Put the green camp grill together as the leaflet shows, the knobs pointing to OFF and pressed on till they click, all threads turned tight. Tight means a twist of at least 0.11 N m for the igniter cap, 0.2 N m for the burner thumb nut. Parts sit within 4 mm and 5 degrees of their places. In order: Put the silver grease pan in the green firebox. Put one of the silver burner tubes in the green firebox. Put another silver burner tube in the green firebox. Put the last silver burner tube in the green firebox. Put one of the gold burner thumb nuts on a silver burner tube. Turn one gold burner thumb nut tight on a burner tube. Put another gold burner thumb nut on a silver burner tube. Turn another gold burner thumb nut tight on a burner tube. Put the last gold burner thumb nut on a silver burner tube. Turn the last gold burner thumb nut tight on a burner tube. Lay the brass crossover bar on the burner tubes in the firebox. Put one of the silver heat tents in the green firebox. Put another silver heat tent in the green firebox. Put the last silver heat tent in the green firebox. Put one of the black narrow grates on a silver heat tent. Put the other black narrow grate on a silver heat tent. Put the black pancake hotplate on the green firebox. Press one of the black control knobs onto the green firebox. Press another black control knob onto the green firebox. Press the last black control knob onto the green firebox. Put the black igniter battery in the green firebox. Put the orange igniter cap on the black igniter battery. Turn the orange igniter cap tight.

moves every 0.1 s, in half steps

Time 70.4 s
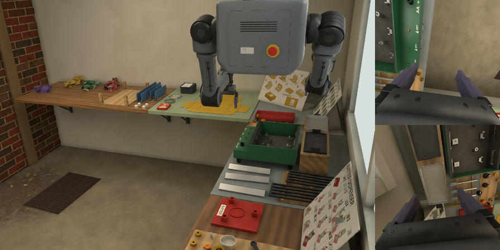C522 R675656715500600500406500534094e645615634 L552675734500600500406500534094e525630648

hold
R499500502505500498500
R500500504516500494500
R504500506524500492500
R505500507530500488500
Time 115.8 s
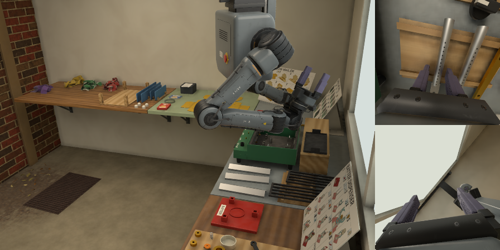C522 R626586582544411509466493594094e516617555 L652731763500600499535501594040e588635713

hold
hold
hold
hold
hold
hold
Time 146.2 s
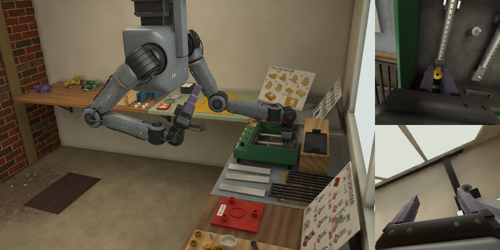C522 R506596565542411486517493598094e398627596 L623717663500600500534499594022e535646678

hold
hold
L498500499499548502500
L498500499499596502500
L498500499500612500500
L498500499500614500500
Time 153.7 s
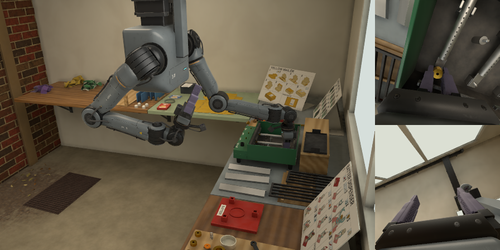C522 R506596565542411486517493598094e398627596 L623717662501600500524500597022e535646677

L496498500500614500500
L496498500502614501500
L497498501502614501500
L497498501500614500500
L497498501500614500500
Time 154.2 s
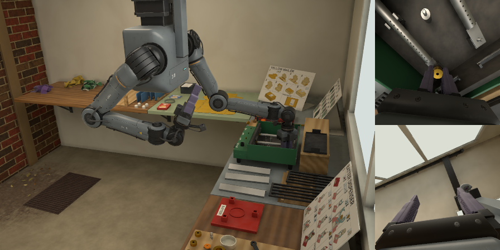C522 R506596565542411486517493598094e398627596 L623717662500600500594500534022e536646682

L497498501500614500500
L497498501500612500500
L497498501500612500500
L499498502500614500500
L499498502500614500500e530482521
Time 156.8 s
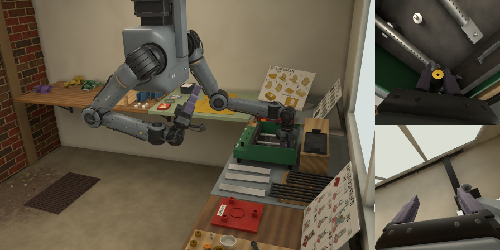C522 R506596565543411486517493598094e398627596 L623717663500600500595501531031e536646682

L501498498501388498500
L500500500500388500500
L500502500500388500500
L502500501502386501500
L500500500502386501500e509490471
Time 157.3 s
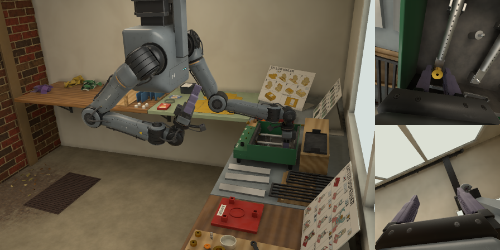C522 R506596565543411486517493598094e398627596 L623717663500600499516501599031e535646677

L500498500500388500500
L500500500500388500500
L502500501502388501500
L500498500502388501500
L500498500500388500500
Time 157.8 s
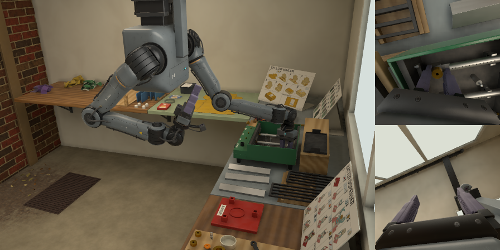C522 R506596565543411486517493598094e398627596 L623717663500600500420500560031e540642668

L500500500500386500500
L500500500502388501500
L500500500502388501500
L500500500500388500500
L500500500500388500500
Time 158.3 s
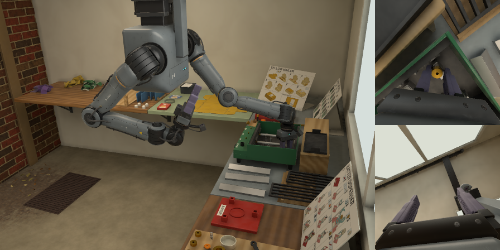C522 R506596565543411486517493598094e398627596 L623717663501600500410500456031e546634658

L500500500501386503500
L500500500502394501484
L500498500500436500500
L498500499
L502500501500498500500
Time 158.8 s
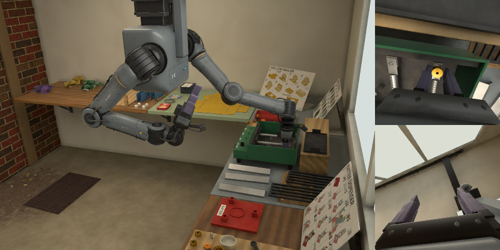C522 R506596565543411486517493598094e398627596 L622717663500600500462499407031e550629654

hold
hold
hold
hold
L501500498500548500490e489516510
L501500498500598500500
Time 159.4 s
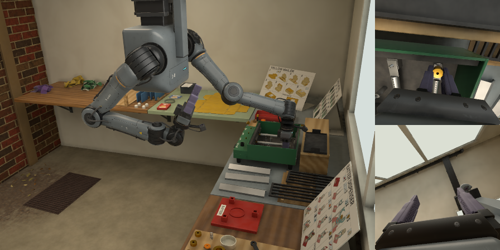C522 R506596565543411486517493598094e398627596 L623717663500600500449500414023e549630655

L500500500500614500500
L500500500500614500500
L498500499500614500500
L499500497500612500500e472532535
L499500497500612500500
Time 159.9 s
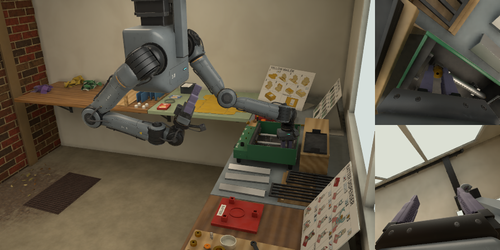C522 R506596565543411486517493598094e398627596 L623717663500600500400500506022e544638663

L498500499500614500500
L496500498500614500500
L496500498500614500500
L496500498499614502500
L496500498499614502500
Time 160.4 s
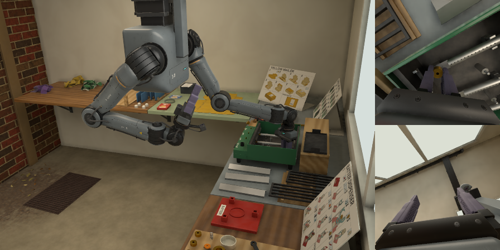C522 R506596565542411486517493598094e398627596 L623717663500600500460500591022e538644672

L496500500499614502500
L496500500500614500500
L496500500500612500500
L496498500499612502500
L496498500500614500500
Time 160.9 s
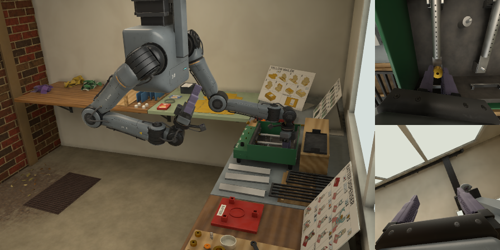C522 R506596565542411486517493598094e398627596 L623717662500600500563500578022e535646679

L495498502502614501500
L496498503502614501500
L496498503500614500500
L496498503500612500500
L497498501500612500500
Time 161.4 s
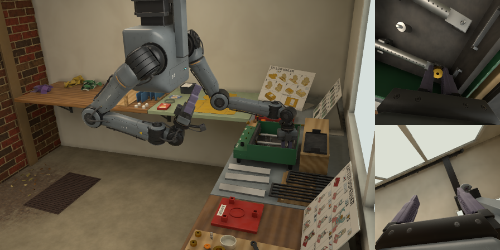C522 R506596565542411486517493598094e398627596 L623717662500600499598500480022e538645684

L499498502500614500500
L499498502500614500500e525486521
L499498502501614498500
L499498502501614498500
L500498500500612500500
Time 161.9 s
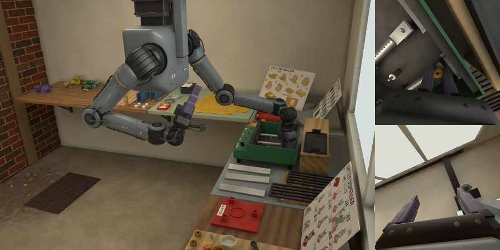C522 R506596565543411486517493598094e398627596 L623717662500600500526500404022e546641691

L500498500500604500510
L500498500500566500509e517486511
hold
hold
hold
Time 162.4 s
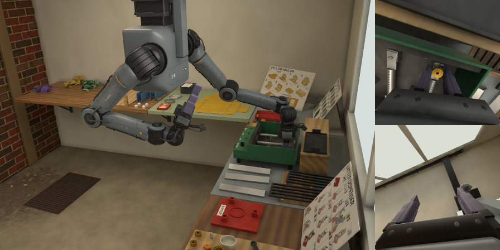C522 R506596565543411486517493598094e398627596 L622717663500600500476500403031e551637694

hold
hold
hold
L500500500500452500500
L500500500500404500500
L498502499500388500500
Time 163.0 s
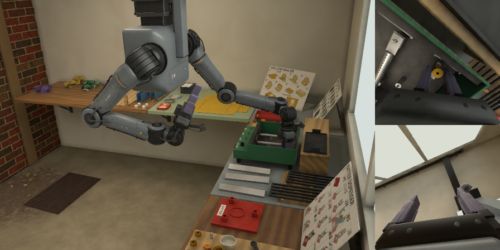C522 R506596565543411486517493598094e398627596 L623717663500600500523500403031e548639692

L500500500500386500500e462526473
L502498501500386500500
L500500500500386500500
L500500500503388499500
L500500500502388501500
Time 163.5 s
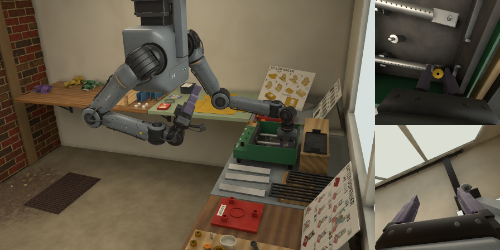C522 R506596565543411486517493598094e398627596 L623717663500600500597500476031e539645685

L500500500500388500500
L500500500501386498500
L500500500500386500500
L500500500500388500500
L500500500502388501500
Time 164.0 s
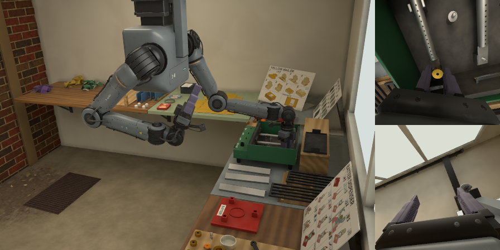C522 R506596565542411486517493598094e398627596 L623717663500600499565501576031e535647680

L500500500502388501500
L502500501502388501500
L501500498500388500500
L501500498500388500500
L500500500502386501500e517484468
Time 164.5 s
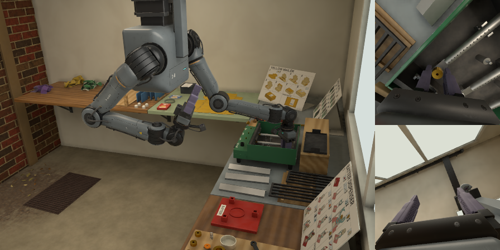C522 R506596565543411486517493598094e398627596 L623717663500600499462501593031e536645674

L500500500502388501500
L500498500500388500500
L499500502500386500500
L502500501502388501500
L502500501502388501500
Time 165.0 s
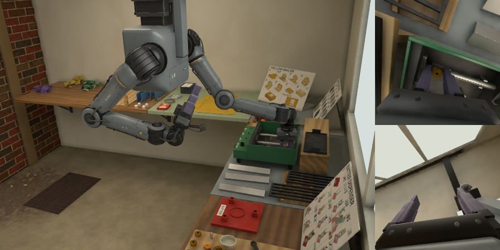C522 R506596565543411486517493598094e398627596 L623717663500600499400500509031e542639664

L500498500502388501500
L498500499502388501500
L501500498500386500500
L500500500500388500500
L499500502502396501484
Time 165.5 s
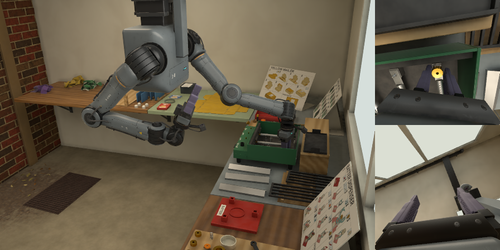C522 R506596565543411486517493598094e398627596 L623717663500600500446500416031e549631655

L500500500502436501500
L500498500500480500500
L500500500
L500500500500500500500
hold
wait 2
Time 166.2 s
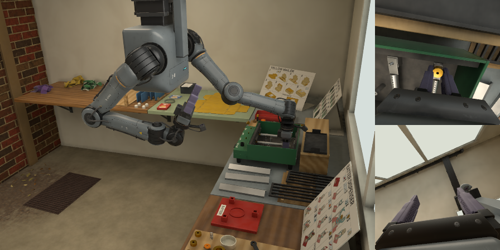C522 R506596565543411486517493598094e398627596 L623717663500600500462500407023e550629654

L500500500500550500490
L500500500500598500500e483526521
L501500498500612500500
L501500498500612500500
L499500497498614499500
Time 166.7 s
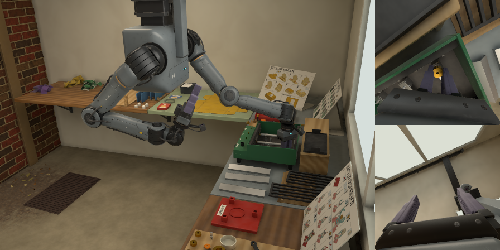C522 R506596565543411486517493598094e398627596 L623717663500600500407500463022e546634659

L499500497498614499500
L499500497500614500500e473530538
L497500496500614500500
L497500496500614500500
L496500498500612500500
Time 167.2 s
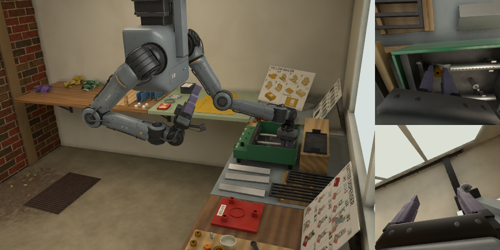C522 R506596565542411486517493598094e398627596 L623717663500600500425500566022e540642668

L496500498500614500500
L495500497500614500500
L495500497500614500500
L494500499500614500500
L496500500500612500500
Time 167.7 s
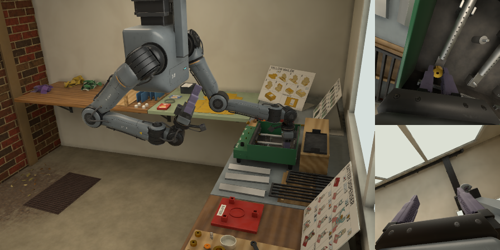C522 R506596565542411486517493598094e398627596 L623717662501600500524500597022e535646676

L495500502502614501500
L495500502502614501500
L495500502502614501500
L496500503502614501500
L496500503502612501500
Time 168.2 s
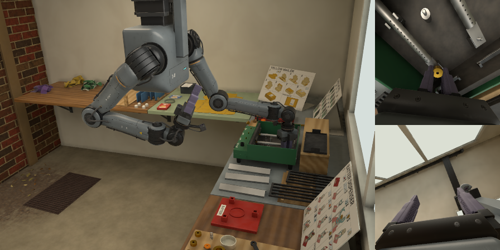C522 R506596565542411486517493598094e398627596 L623717662500600499594500533022e536646682

L496500503502612501500
L498500504500614500500
L498500504500614500500e521490521
L499500502501612498500
L499500502501612498500
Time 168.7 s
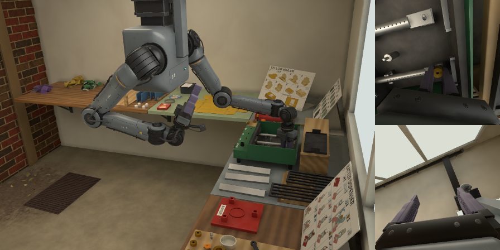C522 R506596565542411486517493598094e398627596 L623717662500600500565500424022e542643688

L501500503500614500500
L502500501500614500500
L500500500500604500510e530476521
L500500500500564500509
L500500500500522500500
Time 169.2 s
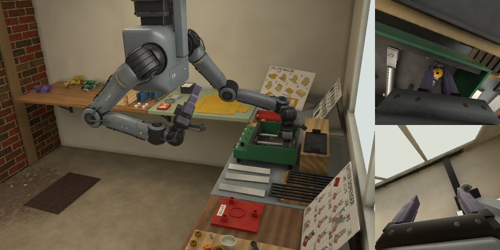C522 R506596565543411486517493598094e398627596 L623717663500600500478500402022e550637693

hold
hold
hold
hold
hold
L501500498500452500500
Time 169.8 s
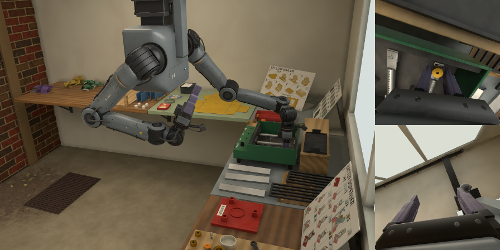C522 R506596565543411486517493598094e398627596 L623717663500600500482500402031e551637693

L501500498500404500500
L498500499500388500500e460530476
L499500502500386500500
L500500500500386500500
L502500501501386498500
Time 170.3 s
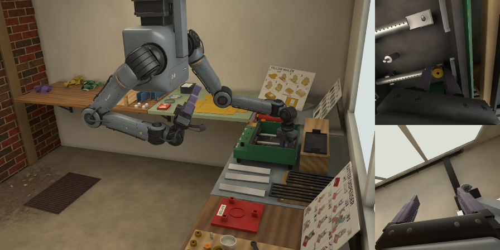C522 R506596565542411486517493598094e398627596 L623717663500600499578500438031e542643687

L500500500503388499500
L498500499502388501500
L501500498500388500500
L502500501500388500500
L500500500500388500500
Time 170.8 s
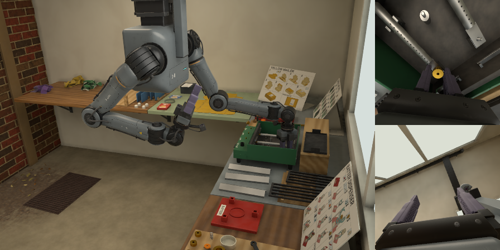C522 R506596565543411486517493598094e398627596 L623717663500600499591501541031e536646682

L500500500503388499500
L500500500502388501500
L500500500500388500500
L500500500500386500500
L500500500502386501500
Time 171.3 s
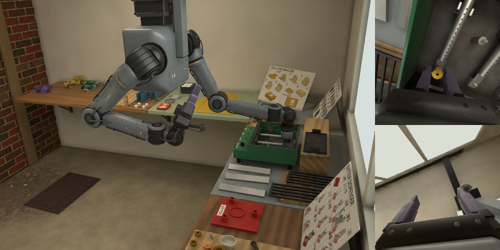C522 R506596565543411486517493598094e398627596 L622717663500600499516501599031e535646677

L502498501502388501500e515486469
L502498501500388500500
L501500498500388500500
L500502500502388501500
L500500500502386501500
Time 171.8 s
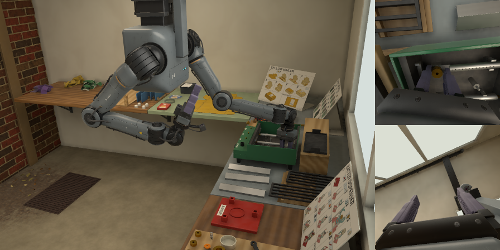C522 R506596565543411486517493598094e398627596 L623717663500600499414500551031e540642668

L500500500502386501500
L500500500502388501500
L500498500500388500500
L500498500500388500500
L500500500502388501500
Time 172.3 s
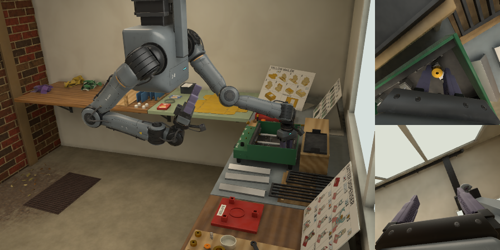C522 R506596565543411486517493598094e398627596 L623717663500600500416500446031e547634658

L500500500502388501500
L500500500500394500484
L500500500500434500500
hold
hold
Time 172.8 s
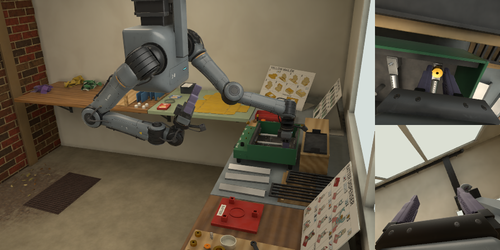C522 R506596565543411486517493598094e398627596 L623717663500600500462500407024e550629654

hold
hold
hold
hold
L500500500500548500490e489516513
L500500500500596500500
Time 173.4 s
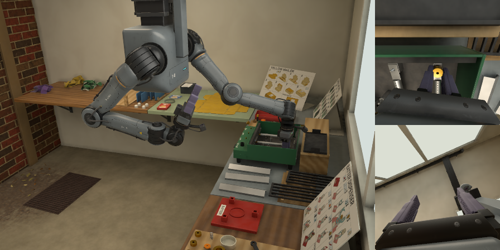C522 R506596565543411486517493598094e398627596 L623717663500600500440500420023e549630655

L500500500500614500500
L500500500500616500500
L498500499500614500500
L498500499500614500500e475532534
L498500499500614500500
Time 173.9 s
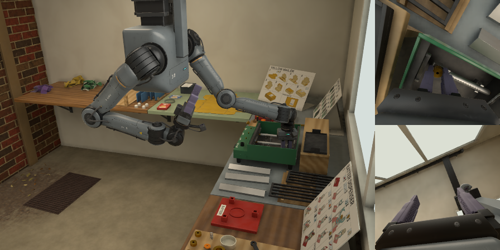C522 R506596565542411486517493598094e398627596 L623717663500600500401500517022e544638662

L498500499500614500500
L496500498500614500500
L496500498500614500500
L496500498499612502500
L496500498499614502500
